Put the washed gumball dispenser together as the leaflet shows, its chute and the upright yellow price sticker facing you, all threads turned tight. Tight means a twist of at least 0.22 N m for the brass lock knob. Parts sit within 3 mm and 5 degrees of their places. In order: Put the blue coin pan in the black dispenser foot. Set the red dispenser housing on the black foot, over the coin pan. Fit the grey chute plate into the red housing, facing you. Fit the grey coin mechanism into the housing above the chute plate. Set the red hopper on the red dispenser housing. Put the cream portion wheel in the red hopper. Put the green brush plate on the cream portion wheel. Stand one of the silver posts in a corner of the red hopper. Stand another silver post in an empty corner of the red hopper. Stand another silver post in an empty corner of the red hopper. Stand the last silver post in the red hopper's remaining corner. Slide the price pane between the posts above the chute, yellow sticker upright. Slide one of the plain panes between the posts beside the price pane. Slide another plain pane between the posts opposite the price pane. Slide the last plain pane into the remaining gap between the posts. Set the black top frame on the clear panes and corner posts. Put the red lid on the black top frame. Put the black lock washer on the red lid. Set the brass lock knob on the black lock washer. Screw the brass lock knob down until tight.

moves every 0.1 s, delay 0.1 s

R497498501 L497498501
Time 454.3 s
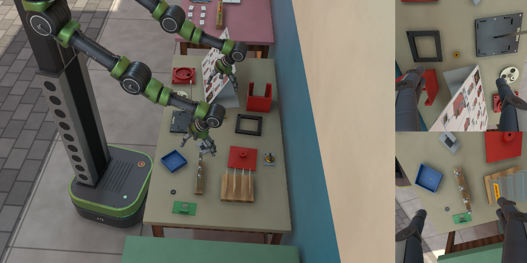C547 R504827527500600500596500472126t500425646i512574647m488574647e442741545 L535827634500600500404500529126t500575645i512426647m488426647e474741651

R497501501e503498499 L497501501e503498499
R497508501e503505499 L497508501e503505499
R497517501e503515499 L497517501e503515499
R497525501e504519499 L497525501e504519499
R497529500e505520498 L497529501e505520498
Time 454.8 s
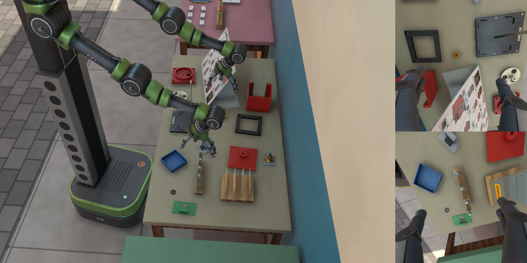C547 R504831527500600500596500472126t500425646i512574647m488574647e442743545 L535831634500600500404500529126t500575645i512426647m488426647e474743651

R497527500e503524499 L498527500e503524499
R497520500e501522499 L497520501e501522499
R497511501
hold
hold
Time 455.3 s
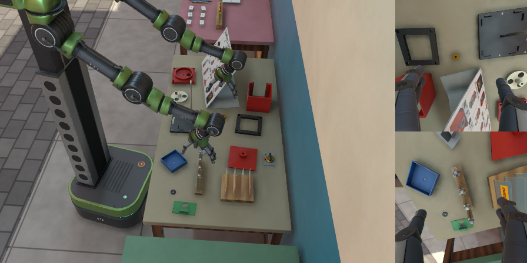C547 R504840527500600500596500472126t500425646i512574647m488574647e442753545 L535840634500600500404500529126t500575645i512426647m488426647e474753651

hold
L497499500
hold
hold
R502498496499497497500t500505500i500495500m500495500 L503498496499501496500
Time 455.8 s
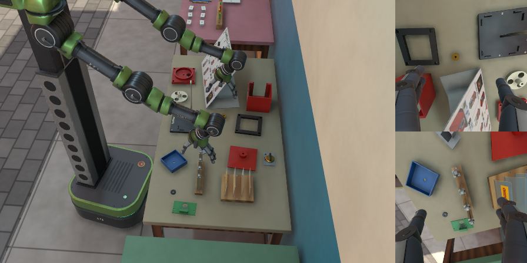C547 R504840527500600500596500472126t500425646i512574647m488574647e443753545 L535840634500600500404499529126t500575645i512426647m488426647e474753651

R505497489498493494500 L508497489499504492500
R503495478497485494500i500496500m500496500 L511492476500508488500
R497493468497478497500t500507502i500495501m500495501 L510487463502513487500
R490492459497471500500t500501500i500501500m500501500 L508481452504518486500
R483493454497467502500t500508502i500494502m500494502 L506475445506522485500
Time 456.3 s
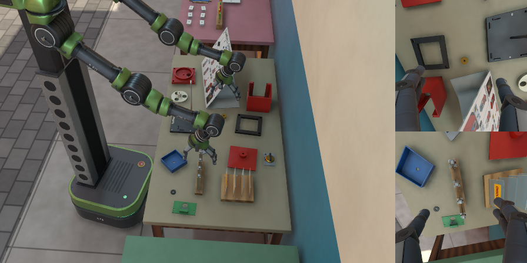C547 R505839520505600498599495488117t500433647i512567647m488567647e441755544 L540838626511599500408510537126t500575645i512426647m488426647e471756648

R476495453497464504500t500497499i500502499m500502499 L507469444508525484500
R470497456498463504500t500503501i500497501m500497501 L508464449509527483500
R468499463497463503500t500496499i500503499m500503499 L514458465509528482500
R466503471497463502500t500497499 L517454485508528481500
R464508487497462500500i500502499m500502499 L515454511509527482500
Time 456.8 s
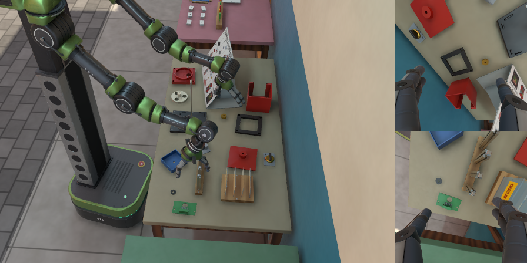C547 R497838502503600497593498536116t500433647i512567648m488567648e433763541 L545825607533594503430523568126t500575645i512426647m488426647e463759637

R462512501497462500500 L510457534510526483500
R462514514497462499500 L506461550510525484500
R464515522497462499500 L505464558509524484500
R465516527498462498500 L504468557508522485500
R466518530498462498500 L504471551506520486500
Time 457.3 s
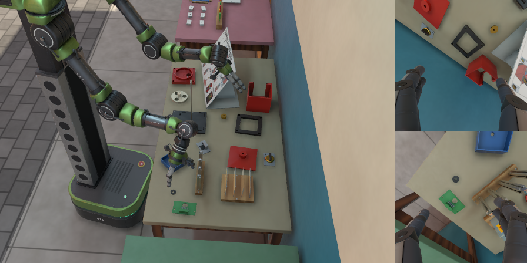C547 R483843504505600496563499577120t500431646i512568647m488568647e412782549 L550809620554584497464526590126t500575645i512426647m488426647e452773644

R467519532498462498500 L503475540505516488500
R466521532499463498500 L502478530504512491500
R465522531499463498500 L501483519503508493500
R464524530500463497500 L500486512502505496500
R462527528500463497500
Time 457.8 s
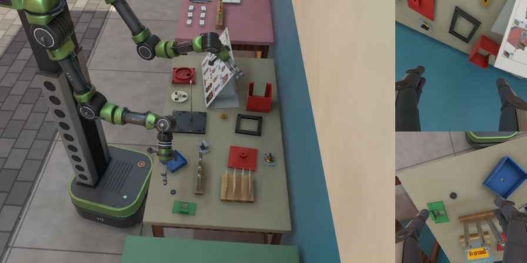C547 R470851516509600499517500599120t500431646i512568647m488568647e388792560 L551800633563577490486524596126t500575645i512426647m488426647e443781653

R460529526500463497500 L500494503
R460530522500466497500 L499497502500500499500
R461529517500469497500 L500498501500500499500
R466526512501475498500 L499499501
R472522508501480498500
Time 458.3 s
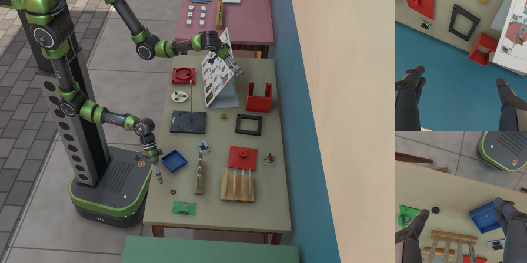C547 R455863525512599504470499595120t500431646i512568647m488568647e364795567 L551798634564576490488523596126t500575645i512426647m488426647e443782654

R480516504500486499500
R486511502500491499500
R491507501500495499500
hold
hold
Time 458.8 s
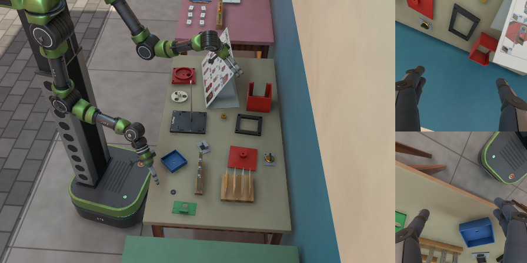C547 R448869527512599507455499589120t500431646i512568647m488568647e356794571 L551798635564576490488523596126t500575645i512426647m488426647e443782654

R498500500500499500500
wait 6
R499499501 L498499501
hold
hold
hold
R499499500 B500500501
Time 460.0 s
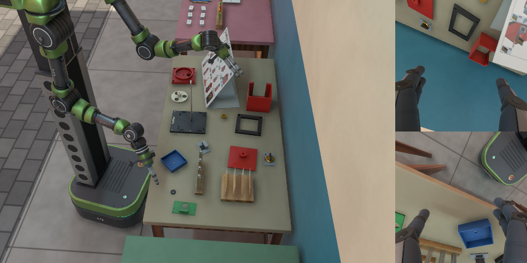C547 R448869527512599507454499589120t500431646i512568647m488568647e355794571 L551798635564576490488523596126t500575645i512426647m488426647e442782654

B500500511
B500500528
L499499501 B501500546
B501501555
B501501555
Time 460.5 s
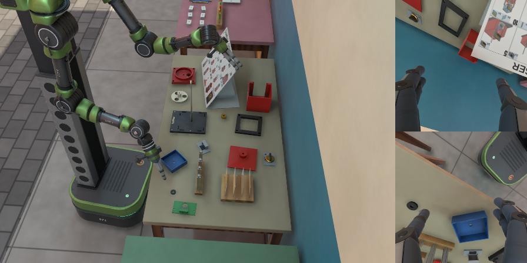C547 R457869535511599508445499584120t500431646i512568647m488568647e359794571 L549798652565576496478523595126t500575645i512426647m488426647e440782660

B500501545
B500500528
hold
hold
R499500499
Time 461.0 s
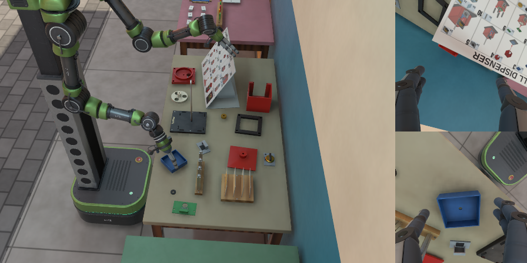C547 R467869546510599509436500577120t500431646i512568647m488568647e367794571 L545798674565576503468524592126t500575645i512426647m488426647e435782670

hold
hold
hold
hold
hold
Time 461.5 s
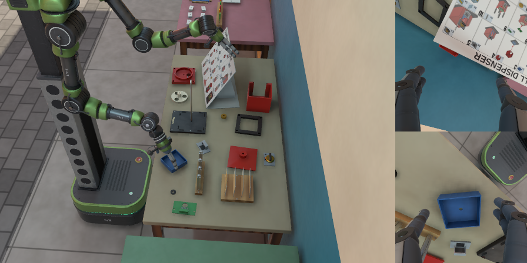C547 R467869546510599509436499577120t500431646i512568647m488568647e367794571 L545798673565576503468523592126t500575645i512426647m488426647e435782670

hold
hold
hold
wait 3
R500504500
R502509500
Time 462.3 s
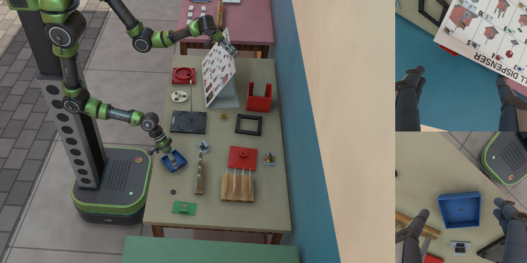C547 R466869546510599509437499577120t500431646i512568647m488568647e367794571 L545798673565576503468523592126t500575645i512426647m488426647e435782670

R503516501500500499500
R503520501
R502520501
R500518500
R499514500
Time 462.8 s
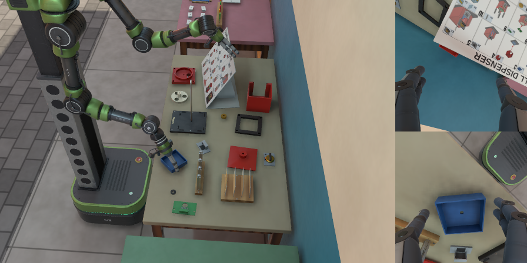C547 R468874546511599509436500577120t500431646i512568647m488568647e369794570 L545798673565576503468523592126t500575645i512426647m488426647e435782670

R499510500
hold
hold
hold
hold
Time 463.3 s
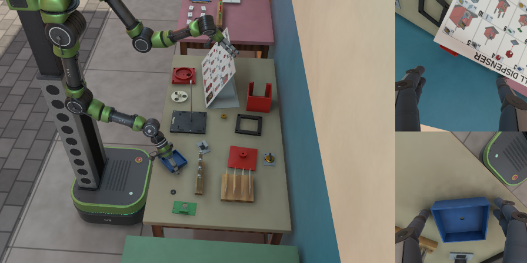C547 R468879546511599509437500577120t500431646i512568647m488568647e370794570 L545798673565576503468523592126t500575645i512426647m488426647e435782670

Rt500507500i500492500m500492500
Rt500511500i500489500m500489500
Rt500511500i500489500m500489500
Rt500510499i500489499m500489499
Rt500510500i500489500m500489500
Rt500503500i500501500m500501500
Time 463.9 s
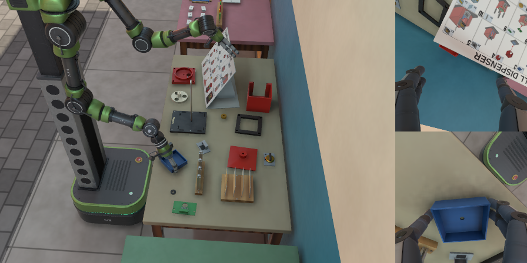C547 R468879546511599509437500577093t500444646i512554647m488554647e370794570 L545798673565576503468523592126t500575645i512426647m488426647e435782670

Rt500513501i500492501m500492501
Rt500527499i500480500m500480500
Rt500537495i500470498m500470498
Ri500470498m500470498
Rt500537494i500467497m500467497
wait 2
R499494500
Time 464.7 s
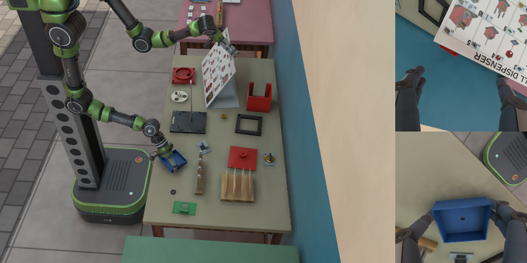C547 R468879546511599509436500577089t500448645i512554647m488554647e370794570 L545798673565576503468523592126t500575645i512426647m488426647e435782670

R499487501500499500500
R500472502500497500500
R501458504500494500500
R504444507500492500500
R507436511500490500500
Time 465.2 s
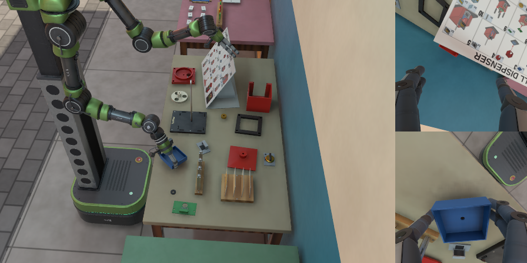C547 R468870547511599509434500575089t500447645i512554647m488554647e368794570 L545798673565576503468523592126t500575645i512426647m488426647e435782670

R511432517500488500500
R514432522500487500500
R517434528500486500500
R519437533500486500500
R521440538500485500500
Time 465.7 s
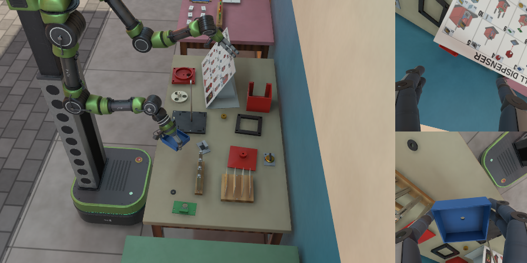C547 R473844554509599510422501563089t500447645i512554647m488554647e368794570 L545798673565576503468523592126t500575645i512426647m488426647e435782670

R521444542501485500500
R521446546501485500500
R520448549501485500500
R518448550501485500500
R516448551501485500500
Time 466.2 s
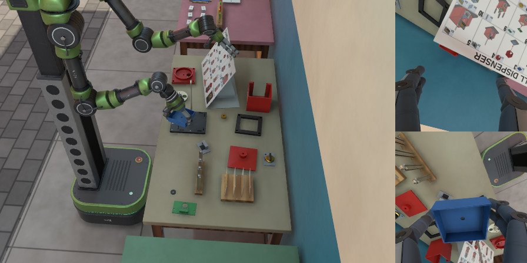C547 R482823572507599512411501546089t500447645i512554647m488554647e379795568 L545798673565576503468523592126t500575645i512426647m488426647e435782670

R515448551501486500500
R514449552500486500500
R515452554500485500500
R517457555500484500500
R518469554501485501500
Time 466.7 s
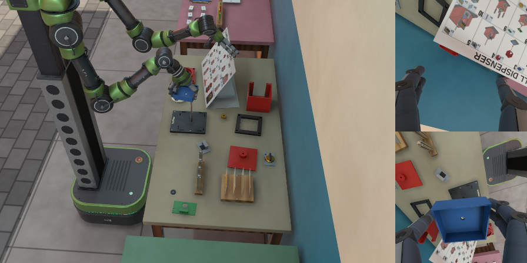C547 R488803592505599513404501528089t500447645i512554647m488554647e395793572 L545798673565576503468523592126t500575645i512426647m488426647e435782670

R518482551501486501500
R515494544501488500500
R510501535501490500500
R505504524500493499500
R502506515500495500500
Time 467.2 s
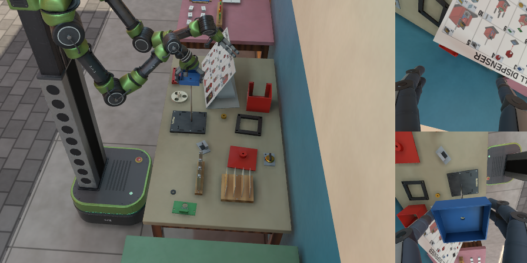C547 R495798610501599514401500511089t500447645i512554647m488554647e408790579 L545798673565576503468523592126t500575645i512426647m488426647e435782670

R500505508
R499503503501499500500
R499501501
hold
hold
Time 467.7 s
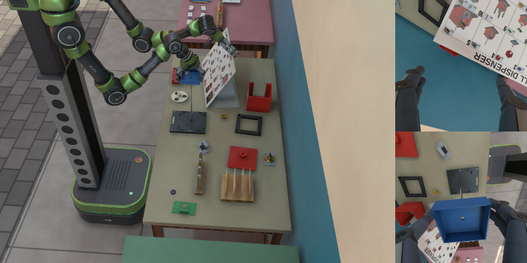C547 R495800613501599514400500508089t500447645i512554647m488554647e408789580 L545798673565576503468523592126t500575645i512426647m488426647e435782670

hold
R499502499
R499504498501500500500
R499506498
R499506499
R499506499
R498506499
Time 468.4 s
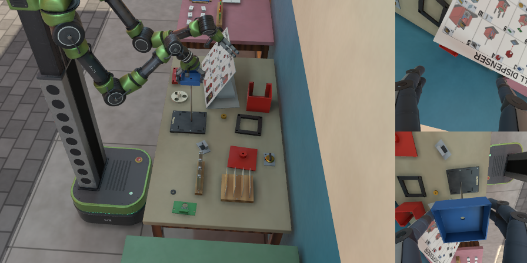C547 R495801613501599515400500508089t500447645i512554647m488554647e407790579 L545798673565576503468523592126t500575645i512426647m488426647e435782670

R498507499
R498507500
R499507500
R499506500
R499506500
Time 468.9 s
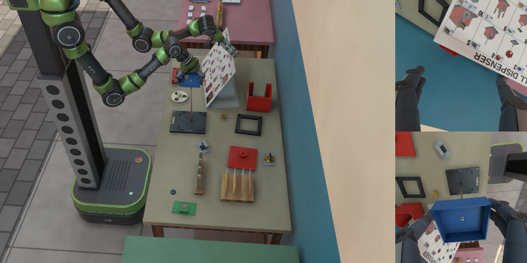C547 R495804613501599515400500508089t500447645i512554647m488554647e406790578 L545798673565576503468523592126t500575645i512426647m488426647e435782670

R499506500
R499506500
R499506500
hold
R499499500
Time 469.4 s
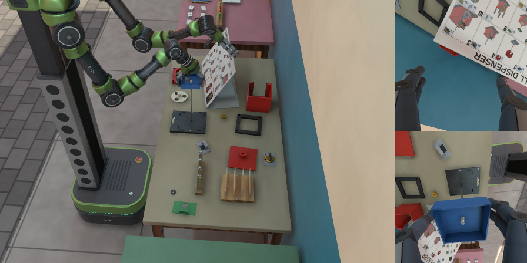C547 R495807612501599515400500508089t500447645i512554647m488554647e405791578 L545798673565576503468523592126t500575645i512426647m488426647e435782670

hold
hold
hold
hold
hold
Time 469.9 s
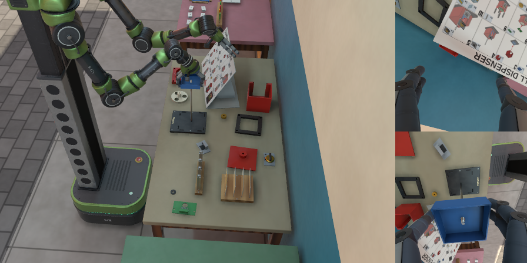C547 R495806613501599515400500508089t500447645i512554647m488554647e405791578 L545798673565576503468523592126t500575645i512426647m488426647e435782670

R499501500
R499501500500500501500
hold
R500501501
hold
R499501502
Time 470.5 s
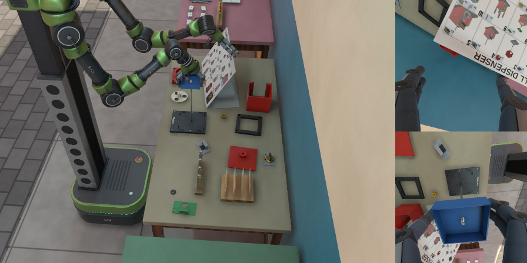C547 R495807612500599515400499508089t500447645i512554647m488554646e405790578 L545798673565576503468523592126t500575645i512426647m488426647e435782670

R498501502
hold
R497501501
hold
R498501500
hold
R499501500
R500501500
R500501501
R499501501
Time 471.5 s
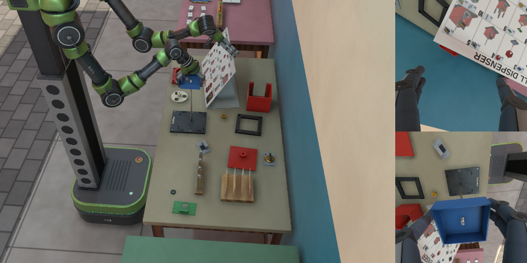C547 R495807612500599515400499508089t500447645i512553647m488553646e405791578 L545798673565576503468523592126t500575645i512426647m488426647e435782670

hold
hold
hold
R498503501
R498504501500500499500
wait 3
